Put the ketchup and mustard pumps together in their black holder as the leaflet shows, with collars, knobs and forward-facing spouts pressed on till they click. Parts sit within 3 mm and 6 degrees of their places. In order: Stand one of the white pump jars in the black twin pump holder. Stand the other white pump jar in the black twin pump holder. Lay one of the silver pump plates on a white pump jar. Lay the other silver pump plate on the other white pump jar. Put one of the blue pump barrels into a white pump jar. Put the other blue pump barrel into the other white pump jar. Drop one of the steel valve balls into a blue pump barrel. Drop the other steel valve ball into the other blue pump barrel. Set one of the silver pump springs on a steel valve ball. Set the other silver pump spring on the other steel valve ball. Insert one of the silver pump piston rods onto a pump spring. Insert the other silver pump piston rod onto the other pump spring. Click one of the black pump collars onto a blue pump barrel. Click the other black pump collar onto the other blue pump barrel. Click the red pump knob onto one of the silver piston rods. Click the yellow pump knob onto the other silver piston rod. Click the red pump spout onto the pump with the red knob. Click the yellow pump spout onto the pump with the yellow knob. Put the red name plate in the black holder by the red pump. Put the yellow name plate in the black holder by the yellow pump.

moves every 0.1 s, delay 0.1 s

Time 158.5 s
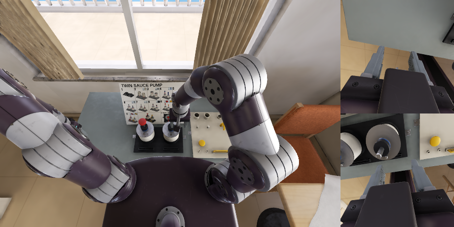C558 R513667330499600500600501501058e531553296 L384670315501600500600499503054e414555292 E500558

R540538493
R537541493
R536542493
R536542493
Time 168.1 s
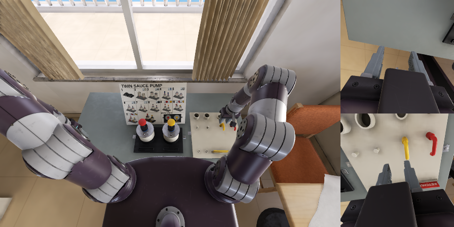C558 R583692352499600503600501501030e573577318 L384671315501600500600499503054e414556291 E500558

R549521507502500499500
R540517506
R529512504
R515506502
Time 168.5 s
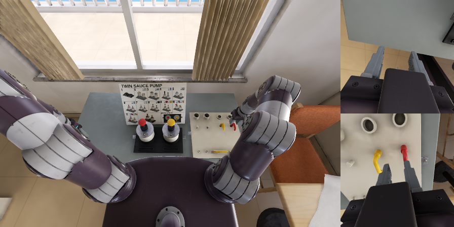C558 R605701356498600505600502501030e585588319 L383671315500600500600500502054e414556291 E500558

hold
R500499499
hold
hold
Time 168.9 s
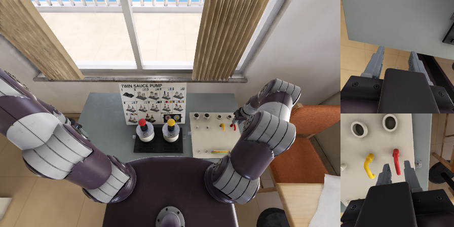C558 R609703356499600505600501501030e587590319 L383671315500600500600500502054e414556291 E500558

hold
hold
R499500500
hold
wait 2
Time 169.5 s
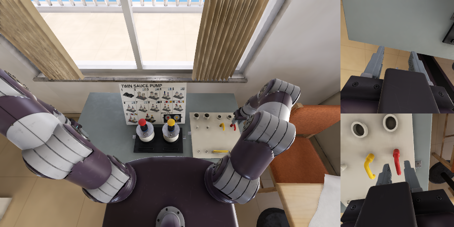C558 R608703357500600505600500501030e587590319 L384671315500600500600500502054e414556291 E500558

R500506500500501500500
R499514501
R499518501
R500517501
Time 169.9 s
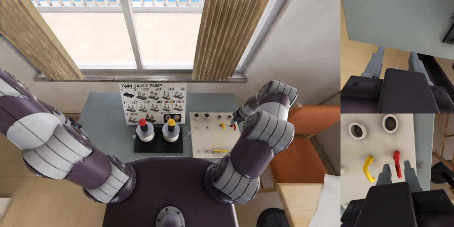C558 R608707357499600505600501500030e587593320 L384671315500600500600500503054e414556291 E500558

R500515499
R500513498
R500508498
hold
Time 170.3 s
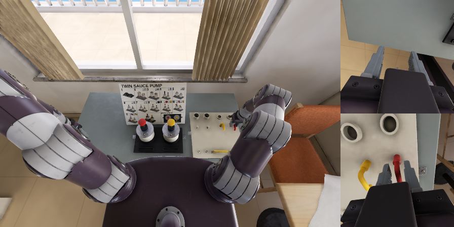C558 R608713357499600505600501500030e588599321 L383671315500600500600500503054e414556291 E500558

hold
R500499499500500499470
hold
hold
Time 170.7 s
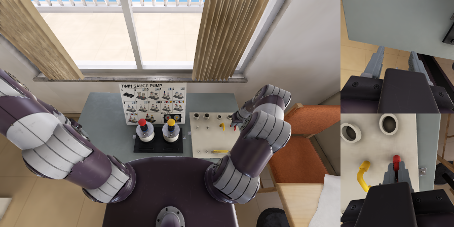C558 R608714357500600505600500500010e588599322 L383671315500600500600500502054e414556291 E500558

hold
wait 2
R500487500
R499475500
R493469498
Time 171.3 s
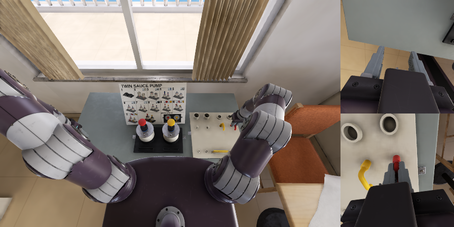C558 R608711357500600505600500500010e587598321 L383671315500600500600500502054e414556291 E500558

R484469496
R471467494
R461466492
R454468490499500501500
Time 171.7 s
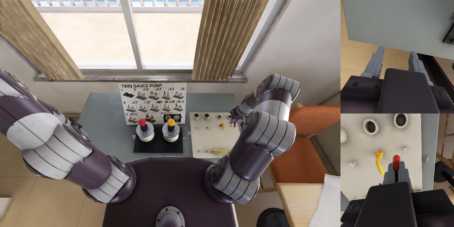C558 R600698356501600506600499500010e582585319 L383671315500600500600500503054e414556291 E500558

R451471489
R450473489
R449474489499500501500
R449475489
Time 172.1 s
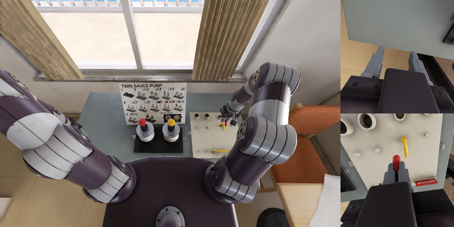C558 R580686351501600505600499500010e570571315 L384671315500600500600500502054e414556291 E500558

R449475489
R449475489498500501500
R449474488
R449474489
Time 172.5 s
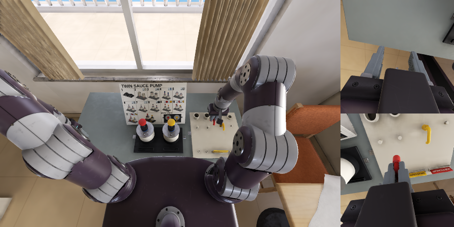C558 R559676347502600504600498500010e556561309 L384671315500600500600500503054e414556291 E500558

R449475489
R449475489
R449475489
R449474489
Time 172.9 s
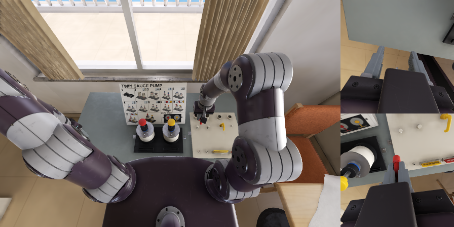C558 R538665342502600504600498499010e544554301 L384671315500600500600500502054e414556291 E500558

R449475489
R448478489498499502500
R447482489
R445488488
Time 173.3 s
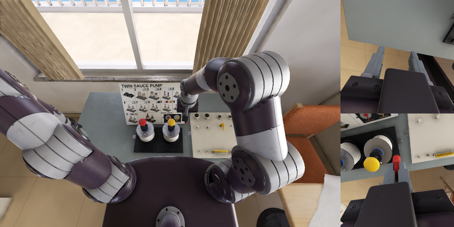C558 R516656338501600502600499500010e536549293 L384671315500600500600500503054e414556291 E500558

R444494488
R444498487
R444500488
R444501488499500501500
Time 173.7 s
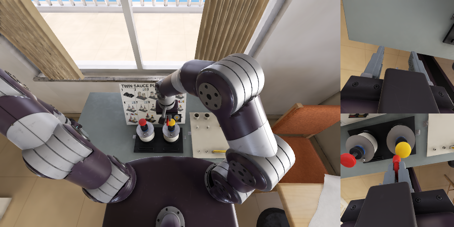C558 R493653332501600502600499500010e526550292 L384672315500600500600500503054e415556291 E500558

R444501488
R447501488
R453502489
R465508492
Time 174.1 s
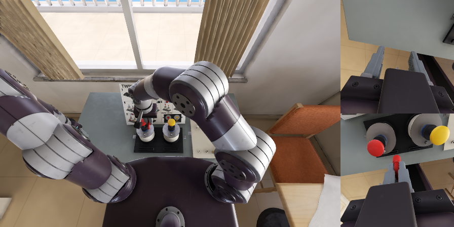C558 R474654328501600501600499500010e514555292 L384672315500600500600500502054e415556291 E500558

R478517494
R490530497
R497540498
R500538499500500501500
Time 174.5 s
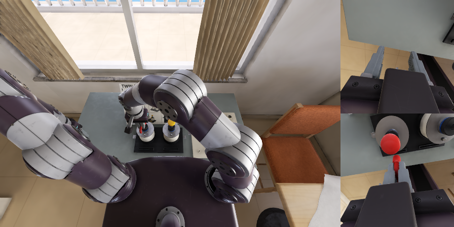C558 R463663326501600501600499501010e506561294 L384671315500600500600500502054e415556291 E500558

R501529499
R501515499
R501505499
hold
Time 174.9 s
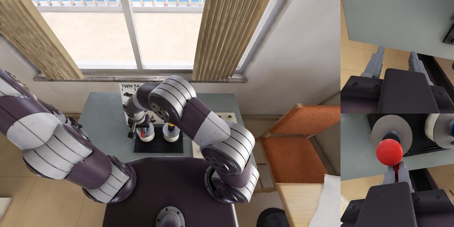C558 R463673326500600500600500501010e502567297 L384672315501600500600499503054e415556291 E500558

hold
hold
hold
R502499499
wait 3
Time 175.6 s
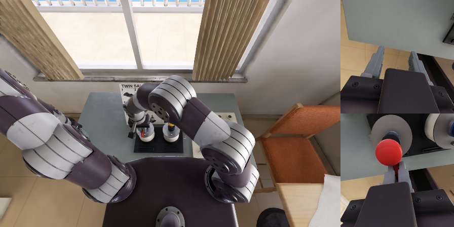C558 R463673326500600501600500501010e502567297 L384672315501600500600499502054e415556291 E500558

R499506497
R498514496
R498516496
R499512498
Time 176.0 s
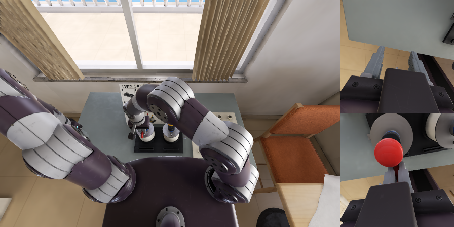C558 R462676325500600500600500500010e501569297 L384671315500600500600500502054e415556291 E500558

R500509498
R501507499
hold
hold
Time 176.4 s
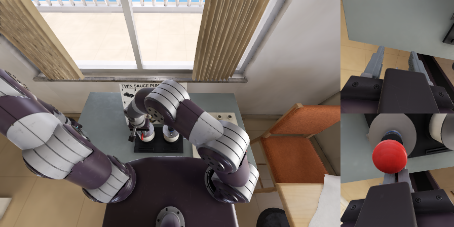C558 R462681325500600501600500500010e499572298 L384671315501600500600500502054e415556291 E500558

hold
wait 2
R502500498
hold
hold
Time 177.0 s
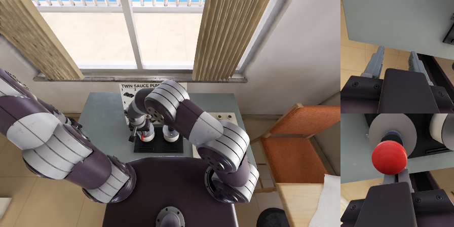C558 R462681325500600501600500500010e499572298 L384672315501600500600499502054e415556291 E500558

hold
R502504499
R502509499
R502512499
R501510500
hold
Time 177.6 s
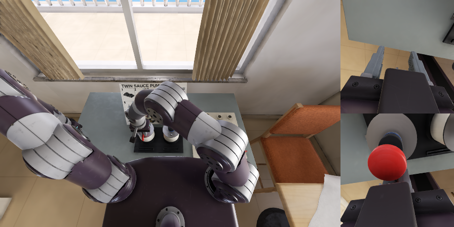C558 R462684325500600501600500501010e498574299 L384671315501600500600499502054e415556291 E500558

R501506499
hold
hold
hold
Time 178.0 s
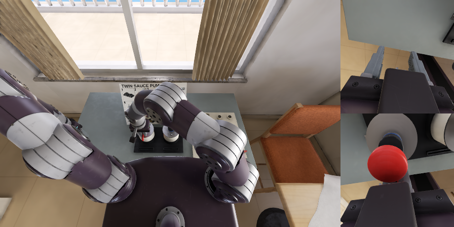C558 R462684325500600501600500500010e498575299 L384672315500600500600500503054e415556292 E500558

R501502499
R502500499500500500513
hold
hold
hold
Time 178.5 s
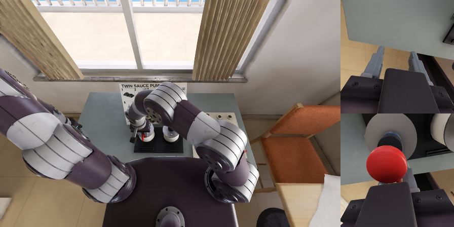C558 R462685325500600501600500500023e498575299 L384671315501600500600499503054e415556291 E500558

R501496499
R500485499
R500472500
R500459500
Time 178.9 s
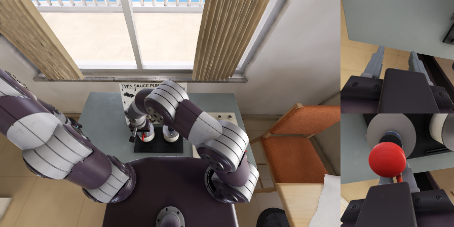C558 R462681325500600501600500500023e499573298 L384671315501600500600499502054e415556291 E500558

R503454500
R511459502
R522471505
R536484508
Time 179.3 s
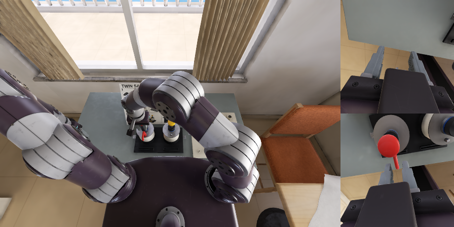C558 R465664326499600501600501501023e505563295 L384671315501600500600499502054e415556292 E500558

R548494510500500500507
R555499512
R557499512
R558499512
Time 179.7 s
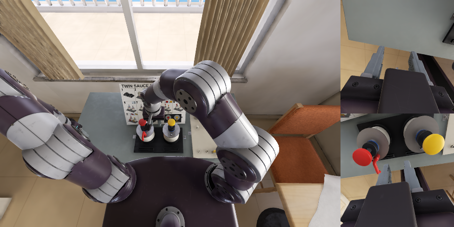C558 R484662331499600501600501501030e516556295 L384671315501600500600499503054e415556291 E500558

R558500512501500499500
R558502512
R558504512
R557509512
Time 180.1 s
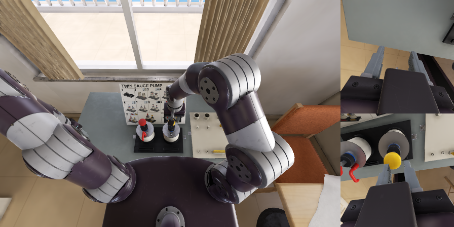C558 R504662336498600502600502501030e528553296 L384671315501600500600499503054e415556291 E500558

R556515512
R555522511501500498500
R553526510
R552527510
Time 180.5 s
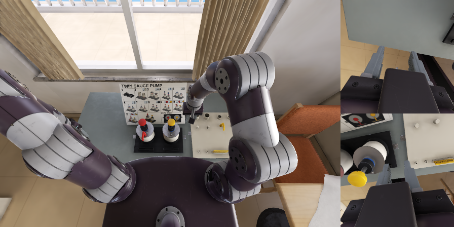C558 R529669342499600502600501501030e538555302 L384671315501600500600499503054e414556291 E500558

R552526510
R552527510
R552527510
R552527510501500499500
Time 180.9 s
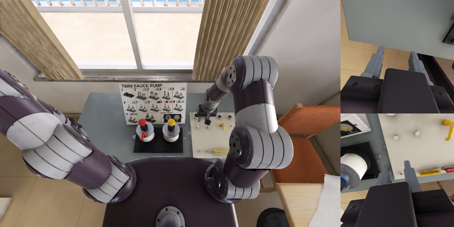C558 R550681347499600502600501501030e548562311 L384671315501600500600499502054e414556291 E500558

R552527510
R552527510
R551527510502500499500
R550527510
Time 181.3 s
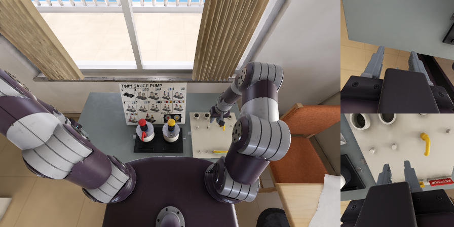C558 R570692352499600503600501501030e562572318 L384671315501600500600499503054e414556291 E500558

R547525509
R539520507
R528514505
R515508502
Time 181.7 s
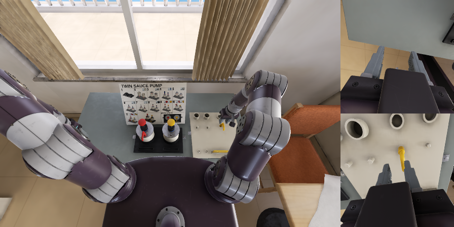C558 R587701356499600504600501501030e574584322 L383671315500600500600500502054e414556291 E500558

hold
hold
hold
hold
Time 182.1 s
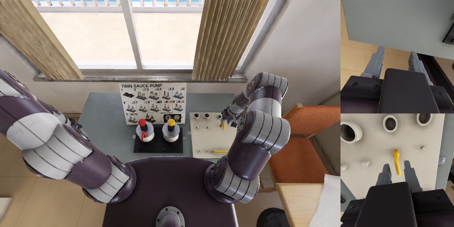C558 R590702357500600504600500501030e576586322 L384671315500600500600500503054e414556291 E500558

hold
R499499500
R499499500
hold
hold
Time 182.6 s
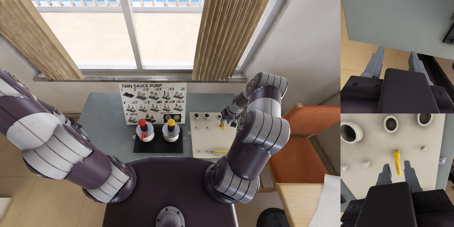C558 R589702357500600504600500501030e576586322 L384671315500600500600500502054e414556291 E500558

R500507499501501500500
R500515498
R500519498
R500518499501501500500
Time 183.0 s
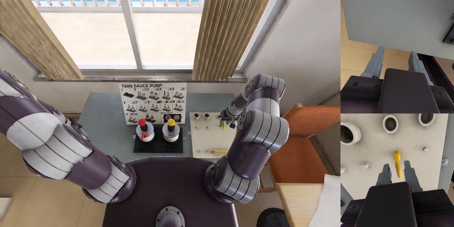C558 R589706357500600505600500500030e576588323 L384671315500600500600500503054e414556291 E500558

R500516499
R500514498
R500508499
hold
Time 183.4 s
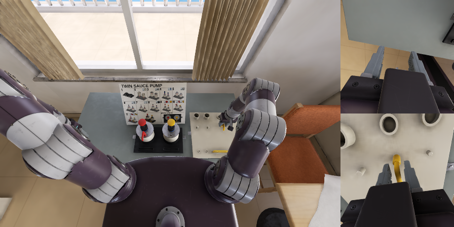C558 R589713357500600505600500499030e577594325 L384671315500600500600500503054e414556291 E500558

hold
R500499499500500500470
hold
hold
